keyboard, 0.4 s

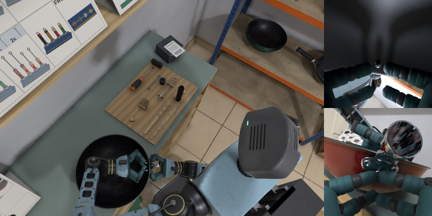R 16 1039 244, -98 -22 -4, 3 -29 96, 0, tips 19 -7 109, 19 8 109, -19 4 109, -19 -7 117. L 23 1001 242, 98 17 10, -13 17 98, 13, tips 19 15 110, 19 -14 109, -19 -14 109, -19 14 109. Base. Camera 1090, 8 88 46, 100 -9 0

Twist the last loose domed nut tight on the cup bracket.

R> middle 0 -2 -1 ring 0 -1 3 L> a5 f11 w11 k44 q17 l5
